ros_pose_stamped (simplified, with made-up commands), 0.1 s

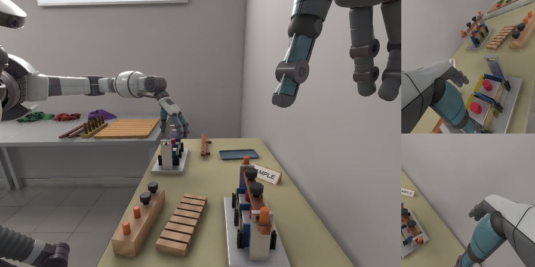R 680 -611 430, 0 0 -100, 100 0 0, 119, tips 21 -14 152, 30 130 154, 6 130 155. L 677 174 135, 1 -2 -100, -49 87 -2, 119, tips 21 12 153, 33 -126 155, 9 -130 155. Base. Camera 446 -784 461, 35 88 -32, 93 -37 -2
right_pose: {position: {x: 0.6795, y: -0.6115, z: 0.4301}, orientation: {x: -0.707, y: -0.707, z: 0.001, w: 0.000}}
right_gripper: {position: 0.1190}
right_thumb: {thumb_x: 0.0213, thumb_y: -0.0136, thumb_z: 0.1519}
right_index: {index_x: 0.0299, index_y: 0.1296, index_z: 0.1536}
right_middle: {middle_x: 0.0057, middle_y: 0.1303, middle_z: 0.1545}
left_pose: {position: {x: 0.6766, y: 0.1743, z: 0.1354}, orientation: {x: -0.252, y: 0.968, z: -0.010, w: 0.002}}
left_gripper: {position: 0.1190}
left_thumb: {thumb_x: 0.0213, thumb_y: 0.0117, thumb_z: 0.1525}
left_index: {index_x: 0.0333, index_y: -0.1264, index_z: 0.1548}
left_middle: {middle_x: 0.0088, middle_y: -0.1301, middle_z: 0.1547}
base: {forward: 0.0000, left: 0.0000, turn_left: 0.000}

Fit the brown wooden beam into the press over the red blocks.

right_thumb: {thumb_x: 0.0212, thumb_y: -0.0135, thumb_z: 0.1519}
right_index: {index_x: 0.0300, index_y: 0.1295, index_z: 0.1536}
right_middle: {middle_x: 0.0057, middle_y: 0.1302, middle_z: 0.1545}
left_pose: {position: {x: 0.6801, y: 0.1747, z: 0.1566}, orientation: {x: -0.256, y: 0.967, z: -0.010, w: 0.002}}
left_gripper: {position: 0.1028}
left_thumb: {thumb_x: 0.0213, thumb_y: 0.0005, thumb_z: 0.1530}
left_index: {index_x: 0.0338, index_y: -0.1195, index_z: 0.1549}
left_middle: {middle_x: 0.0088, middle_y: -0.1209, middle_z: 0.1547}
base: {forward: -0.0001, left: 0.0001, turn_left: 0.000}
